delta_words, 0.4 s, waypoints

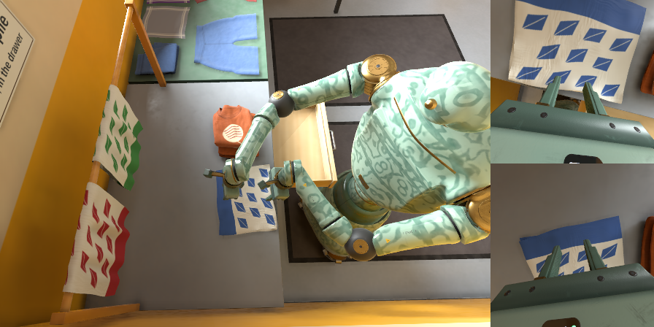R -83 1007 341, -25 97 0, -9 -2 100, 43. L 80 1037 347, -34 94 -1, -10 -2 100, 43. Base. Camera 1896, -1 91 41, 100 1 0

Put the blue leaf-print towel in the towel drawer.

R left 16 down 68 near 13 tipright 1 open 3 L left 9 down 35 near 1 tipright 1 B500500500
